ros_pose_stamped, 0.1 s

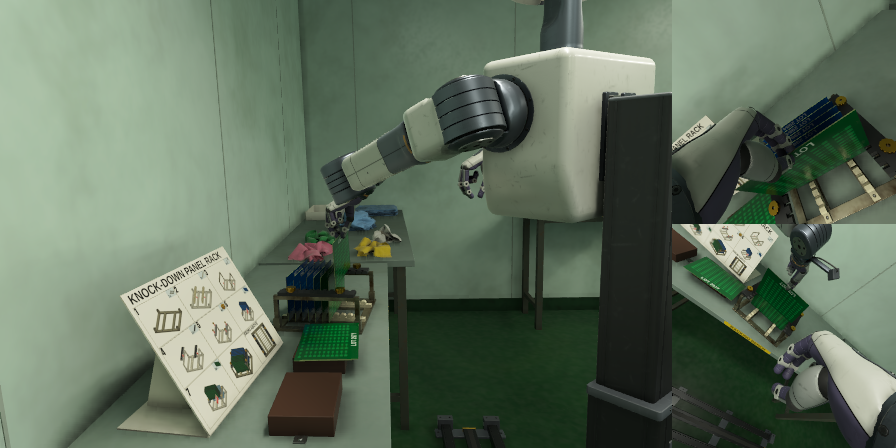R 480 -301 1174, 0 0 -100, 64 76 0, 11, tips 15 34 124, 23 60 125, 6 60 125, -10 40 66, -22 39 59. L 699 35 1075, 8 1 -100, -76 -65 -6, 0, tips 15 -40 124, 23 -52 125, 7 -51 125, -11 -42 56, -22 -42 51. Base. Camera -451 847 1336, 81 -56 -16, -58 -82 -5
right_pose: {position: {x: 0.4799, y: -0.3005, z: 1.1741}, orientation: {x: -0.343, y: -0.939, z: -0.001, w: 0.001}}
right_gripper: {position: 0.0114}
right_thumb: {thumb_x: 0.0146, thumb_y: 0.0336, thumb_z: 0.1240}
right_index: {index_x: 0.0232, index_y: 0.0598, index_z: 0.1252}
right_middle: {middle_x: 0.0060, middle_y: 0.0601, middle_z: 0.1252}
right_ring: {ring_x: -0.0098, ring_y: 0.0404, ring_z: 0.0658}
right_little: {little_x: -0.0216, little_y: 0.0387, little_z: 0.0595}
left_pose: {position: {x: 0.6994, y: 0.0355, z: 1.0746}, orientation: {x: -0.908, y: 0.417, z: -0.034, w: 0.019}}
left_gripper: {position: 0.0000}
left_thumb: {thumb_x: 0.0153, thumb_y: -0.0404, thumb_z: 0.1236}
left_index: {index_x: 0.0230, index_y: -0.0518, index_z: 0.1247}
left_middle: {middle_x: 0.0068, middle_y: -0.0514, middle_z: 0.1247}
left_ring: {ring_x: -0.0105, ring_y: -0.0423, ring_z: 0.0559}
left_little: {little_x: -0.0220, little_y: -0.0418, little_z: 0.0506}
base: {forward: 0.0000, left: 0.0000, turn_left: 0.000}

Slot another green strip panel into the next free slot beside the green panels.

right_pose: {position: {x: 0.4800, y: -0.2998, z: 1.1743}, orientation: {x: -0.343, y: -0.939, z: 0.000, w: 0.001}}
right_gripper: {position: 0.0116}
right_thumb: {thumb_x: 0.0146, thumb_y: 0.0337, thumb_z: 0.1240}
right_index: {index_x: 0.0232, index_y: 0.0601, index_z: 0.1253}
right_middle: {middle_x: 0.0060, middle_y: 0.0609, middle_z: 0.1253}
right_ring: {ring_x: -0.0098, ring_y: 0.0404, ring_z: 0.0654}
right_little: {little_x: -0.0214, little_y: 0.0386, little_z: 0.0595}
left_pose: {position: {x: 0.7000, y: 0.0345, z: 1.0726}, orientation: {x: -0.907, y: 0.419, z: -0.037, w: 0.018}}
left_thumb: {thumb_x: 0.0172, thumb_y: -0.0594, thumb_z: 0.1154}
left_index: {index_x: 0.0214, index_y: -0.0439, index_z: 0.1213}
left_middle: {middle_x: 0.0054, middle_y: -0.0420, middle_z: 0.1193}
left_ring: {ring_x: -0.0107, ring_y: -0.0425, ring_z: 0.0556}
left_little: {little_x: -0.0216, little_y: -0.0418, little_z: 0.0505}
